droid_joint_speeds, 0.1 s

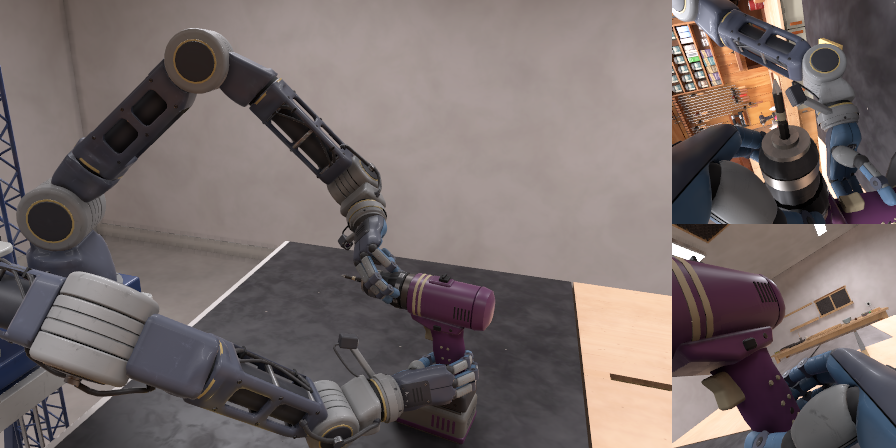R joints 13 83 45 75 -54 -45 63, 887 152 121, 23 97 -11, 94 -19 28, 39, tips 13 14 104, 17 65 105, 3 64 105, -11 63 102. L joints 23 40 4 96 -102 -61 -7, 796 167 216, 75 -20 -63, 16 98 -12, 45, tips 12 -10 104, 19 -68 105, 4 -68 105, -9 -36 47. Torso joints 619. Camera 957 -581 600, -31 89 -35, 94 33 1

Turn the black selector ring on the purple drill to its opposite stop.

[0.00, 0.00, 0.00, 0.00, 0.00, 0.00, 0.00, 0.71, 0.000, 0.000, 0.000, 0.000, 0.000, 0.000, 0.000, 0.000, 0.000, 0.000, 0.000, 0.000, -0.37, -0.32, -0.17, 0.25, -0.22, 0.81, -0.35, 0.63, 0.000, 0.000, 0.000, 0.000, 0.000, 0.000, 0.000, 0.000, 0.000, 0.000, 0.000, 0.000, 0.000]
